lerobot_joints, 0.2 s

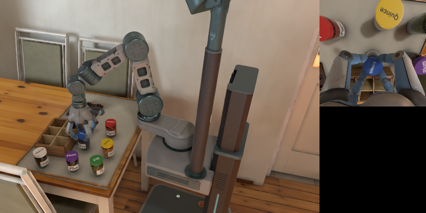R joints 7 -40 5 125 0 50 -25, 480 145 94, 0 0 -100, 53 85 0, 46, tips 0 -32 156, 33 0 156, 0 33 157, -33 0 156. Torso joints 480. Base. Camera -196 1016 951, 28 -79 -55, -93 -36 4
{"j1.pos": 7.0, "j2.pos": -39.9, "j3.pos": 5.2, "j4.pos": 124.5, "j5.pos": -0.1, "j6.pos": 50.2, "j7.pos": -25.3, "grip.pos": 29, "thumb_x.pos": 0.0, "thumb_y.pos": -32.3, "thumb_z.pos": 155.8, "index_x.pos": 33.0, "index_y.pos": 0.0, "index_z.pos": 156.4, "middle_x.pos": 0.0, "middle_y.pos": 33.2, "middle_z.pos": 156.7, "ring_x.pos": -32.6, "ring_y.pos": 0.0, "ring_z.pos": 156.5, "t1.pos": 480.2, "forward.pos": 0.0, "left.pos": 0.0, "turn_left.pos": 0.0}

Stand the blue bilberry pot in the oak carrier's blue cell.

{"j1.pos": 6.7, "j2.pos": -39.2, "j3.pos": 2.2, "j4.pos": 121.0, "j5.pos": 0.0, "j6.pos": 56.7, "j7.pos": -25.6, "grip.pos": 20, "thumb_x.pos": 0.0, "thumb_y.pos": -7.5, "thumb_z.pos": 143.6, "index_x.pos": -5.0, "index_y.pos": 0.0, "index_z.pos": 135.0, "middle_x.pos": 0.0, "middle_y.pos": -5.9, "middle_z.pos": 134.2, "ring_x.pos": 5.3, "ring_y.pos": 0.0, "ring_z.pos": 135.1, "t1.pos": 480.4, "forward.pos": 0.0, "left.pos": 0.0, "turn_left.pos": 0.0}
